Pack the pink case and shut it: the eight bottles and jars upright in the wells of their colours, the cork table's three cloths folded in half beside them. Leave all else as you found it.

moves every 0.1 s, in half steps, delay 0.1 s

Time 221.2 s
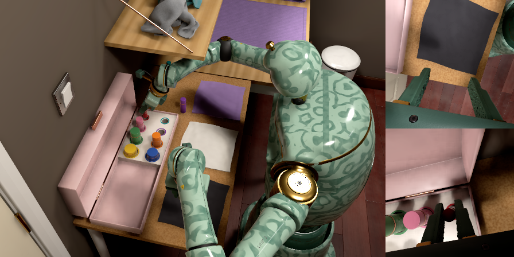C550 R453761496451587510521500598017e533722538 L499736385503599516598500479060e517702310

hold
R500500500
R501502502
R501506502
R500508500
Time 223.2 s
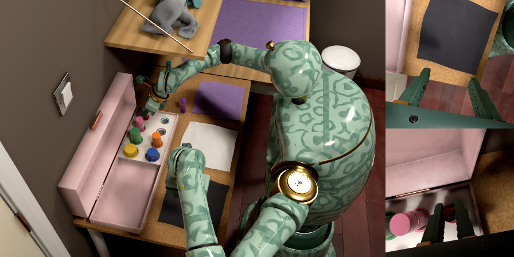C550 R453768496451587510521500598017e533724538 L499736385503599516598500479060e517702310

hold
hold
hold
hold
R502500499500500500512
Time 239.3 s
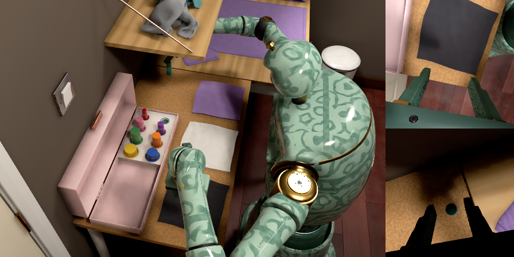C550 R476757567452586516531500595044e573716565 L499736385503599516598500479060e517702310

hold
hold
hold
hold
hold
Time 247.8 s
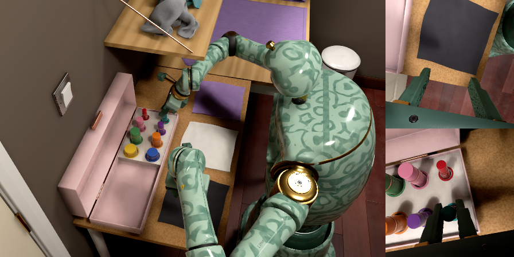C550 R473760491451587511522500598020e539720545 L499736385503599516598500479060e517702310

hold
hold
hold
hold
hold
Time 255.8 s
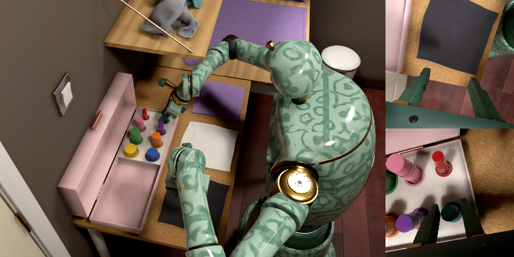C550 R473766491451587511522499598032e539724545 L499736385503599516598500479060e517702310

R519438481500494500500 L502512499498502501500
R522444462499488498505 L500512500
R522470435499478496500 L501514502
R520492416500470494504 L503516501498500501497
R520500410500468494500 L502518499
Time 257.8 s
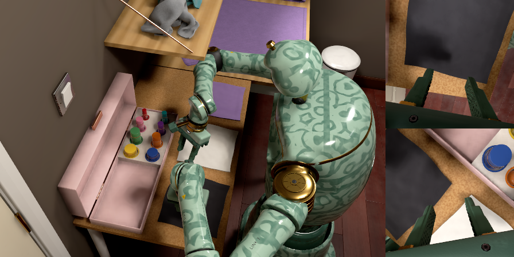C550 R496757438478596485433496574047e519717516 L499759386503600509597500475051e516712311

R528504468506470492500e489508466 L503518501498500501500
R526504469508470491500 L502516499
R526506469508472491500 L502514499
R527510471506472492500 L500512500498502501500
R526520475506470494500 L503512501
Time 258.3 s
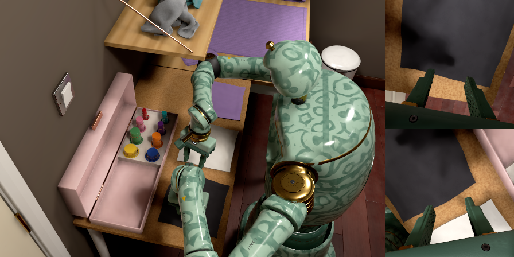C550 R502758429490599487415498553047e517718507 L499764386502600508597500474048e516714312

R523528480507472496500 L501510502
R521530485507476496500 L500510500
R517528488506480498500 L502508499
R512522492506486498500 L502508499
R509514495504490499500
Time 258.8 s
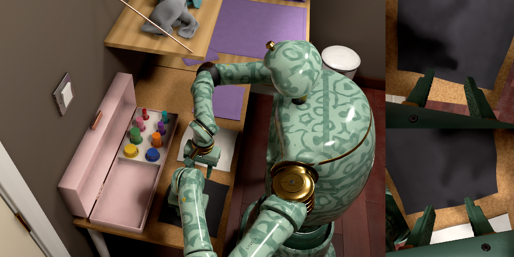C550 R508766424497600492404500530047e516722499 L499767386502600507596500473048e515716312

R506506498 L500502500
hold
hold
hold
hold
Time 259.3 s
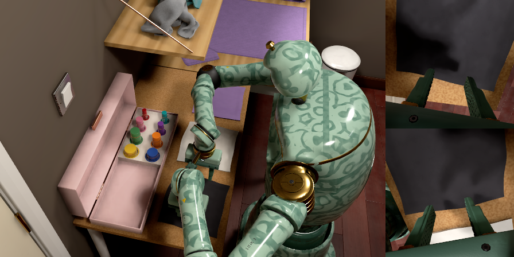C550 R509767423498600493404500527047e516723498 L499768386502600507596500473048e515716312

hold
L503498501
hold
L502498499
hold
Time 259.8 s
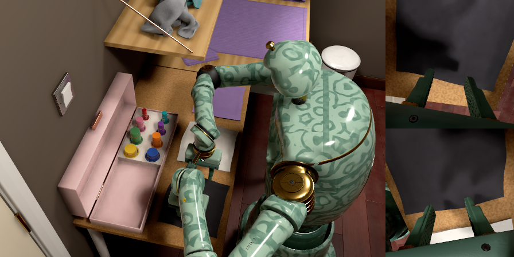C550 R509767423498600493404500527047e516723498 L500767386502600507596500473048e515716312

hold
hold
hold
hold
hold
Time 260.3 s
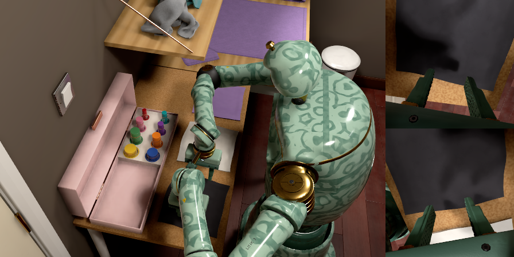C550 R509767423498600493404500527047e516723498 L500767386502600507596500473048e515716312

hold
hold
hold
R500508500e504514499 L500506500498502501500
R500516500 L500516500
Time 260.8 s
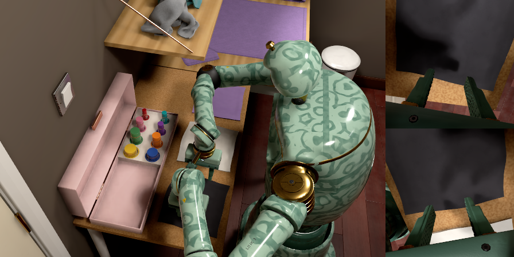C550 R509768423498600493404500527047e516724498 L500767386502600507596500473048e515716312

R502522499 L502524499
R502526499 L502526499
R500524500 L502524499501500502500
R500522500 L501522502
R500518500 L501518502
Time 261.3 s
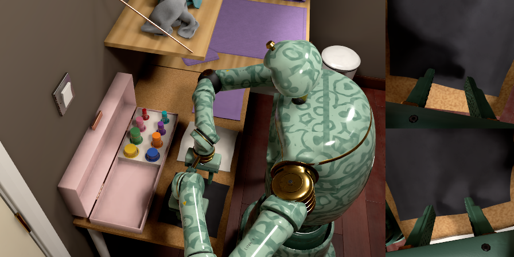C550 R509773423498600493404500527047e517728498 L500773386502600506596500472048e516718312

R500514500 L500514500
R500508500
hold
hold
hold
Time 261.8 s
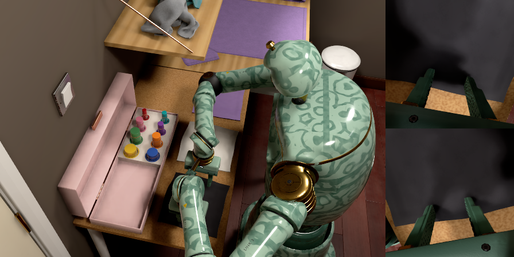C550 R509777423498600493404500527047e518731498 L499776386502600506596500472048e516720312

hold
L502500499
R500502500 L502502499
R500504500 L503504501
R502504499 L501504502
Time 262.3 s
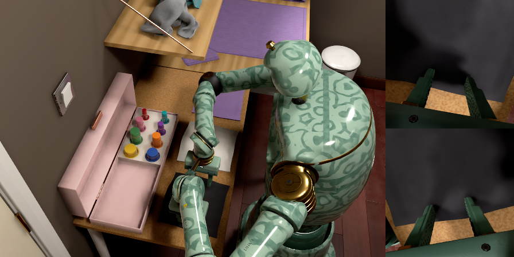C550 R509777423498600493404500527047e518731498 L500777386502600506596500472048e516720312

R502504499500500500497 L500504500
R502504499 L500504500500500500497
R500504500 L500504500500500500508
R500504500 L500504500
R500504500500500500497 L502504499500500500495
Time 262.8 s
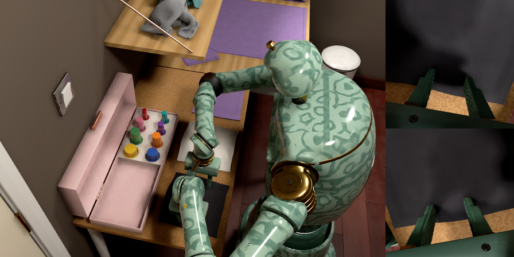C550 R509778423498600493404500527044e518731498 L500778386502600506596500472046e516720312

hold
hold
hold
hold
hold
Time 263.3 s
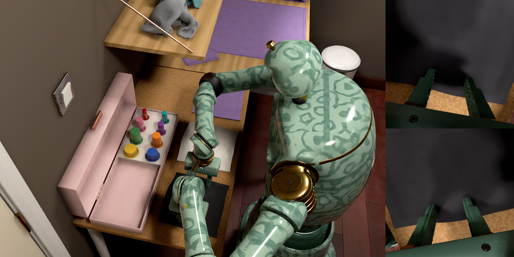C550 R509778423498600493404500527042e518732498 L500778386502600506596500472043e516720312

L500504500
hold
R500504500500500500493 L500504500500500500494
hold
hold
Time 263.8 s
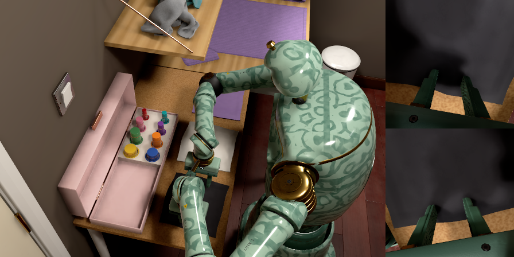C550 R509778423498600493404500527036e518732498 L500778386502600506596500473037e516720312

hold
R502504499500500500494 L500504500500500500494
hold
L500502500
hold
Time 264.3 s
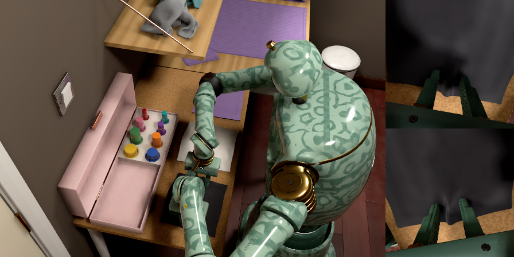C550 R509778423498600493404500527031e518732498 L500778386502600506596500473032e516720313

R500504500500500500494 L500504500500500500493
hold
hold
hold
R500504500500500500494 L500504500500500500494
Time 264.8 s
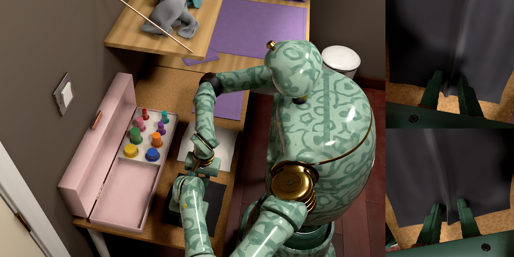C550 R509778423498600493404500527026e518731498 L500778386502600506596500473025e516720313

hold
hold
hold
R500506500500500500494 L500504500500500500494
R500504500
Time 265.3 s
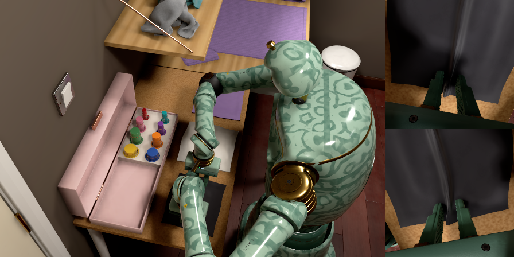C550 R509778423498600493404500527016e518732498 L500778386502600506596500473015e516721313

hold
hold
R500504500500500500492 L502504499500500500492
R500504500500500500492 L502504499500500500492
hold
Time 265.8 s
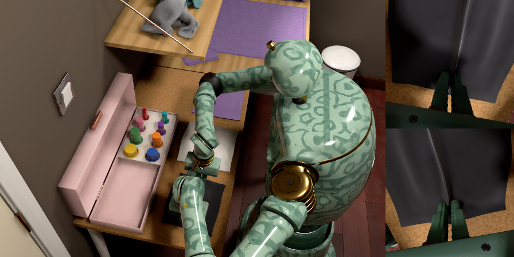C550 R509778423498600493404499527007e518731498 L499778386501600506596500473007e516720313

hold
hold
hold
hold
hold
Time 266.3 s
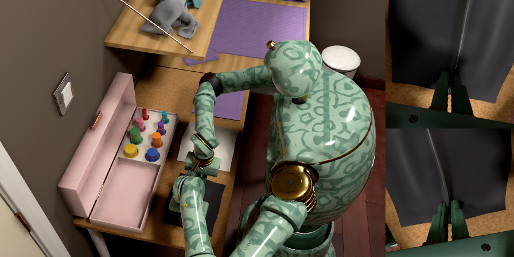C550 R509778423498600493404499527007e518731498 L500778386501600506596500473007e516720313

hold
hold
hold
hold
hold
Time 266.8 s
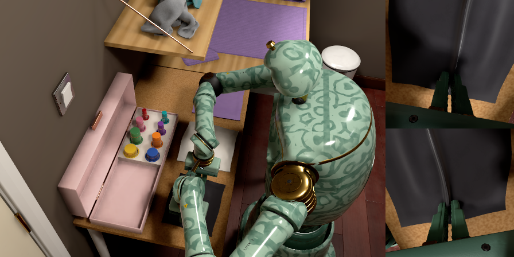C550 R509778423498600493404499527007e518731498 L500778386501600506596501473007e516720313

hold
hold
hold
hold
hold
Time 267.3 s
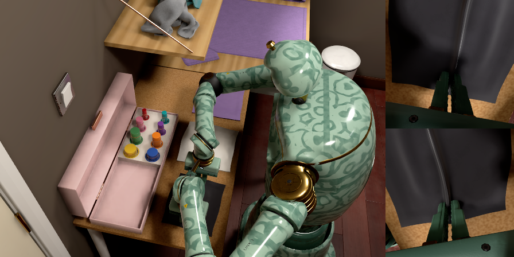C550 R509778423498600493404499527007e518731498 L500778386501600506596501473007e516720313

hold
hold
hold
hold
hold
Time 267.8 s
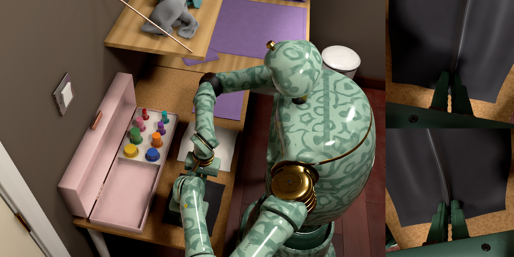C550 R509778423498600493404499527007e518731498 L500778386501600506596501473007e516720313

hold
hold
hold
L502506499
hold
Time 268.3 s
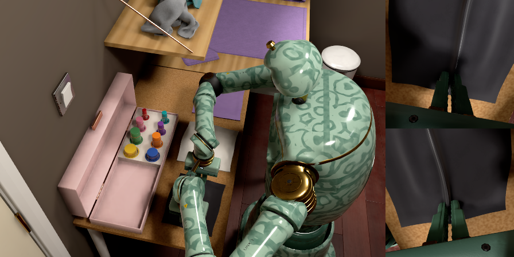C550 R509778423498600493404499527007e518731498 L500778386501600506596501473007e516720313

L502504499
hold
R502506499
hold
R502504499
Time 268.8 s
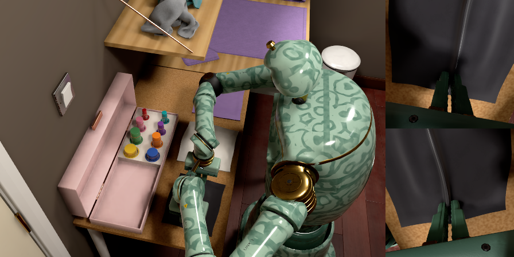C550 R509778423497600493404499527007e518731498 L500778386501600506596500473007e516720313

hold
hold
hold
hold
hold
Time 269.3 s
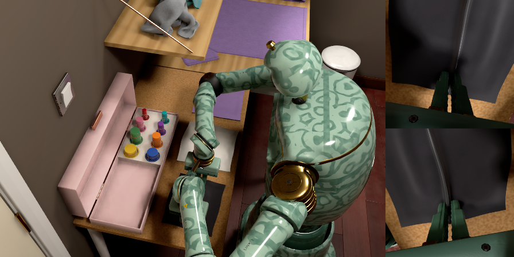C550 R509778423497600493404499527007e518731498 L499778386501600506596500473007e516721313

hold
hold
hold
hold
hold
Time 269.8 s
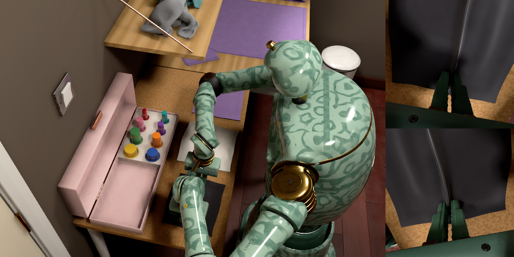C550 R509778423497600494404499527007e518731498 L499778386501600506596500473007e516721313

hold
hold
hold
hold
hold
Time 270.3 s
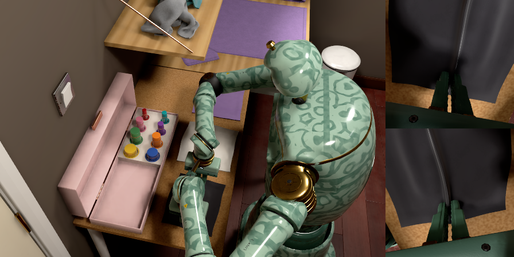C550 R509778423497600494404499527007e518731498 L499778386501600506596500473007e516721313

hold
hold
hold
hold
hold
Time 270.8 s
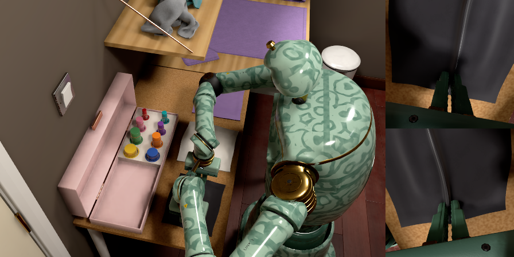C550 R509778423497600494404499527007e518731498 L499778386501600506596500473007e516721313

hold
hold
hold
hold
hold
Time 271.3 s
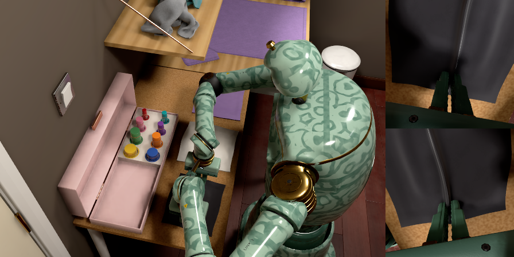C550 R509778423497600494404499527007e518731498 L499778386501600506596500473007e516721313

hold
hold
hold
hold
hold
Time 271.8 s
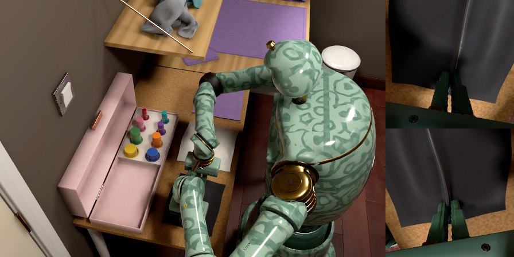C550 R509778423497600494404499527007e518731498 L499778386501600506596500473007e516721313

hold
hold
hold
hold
hold
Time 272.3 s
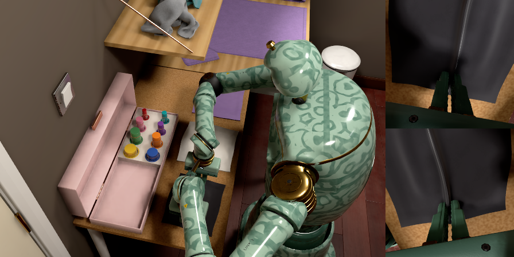C550 R509778423497600494404499527007e518731498 L499778386501600506596500473007e516721313

hold
hold
R502490499 L502490499
R502474499 L502474499502498499500
R500458500 L500458500
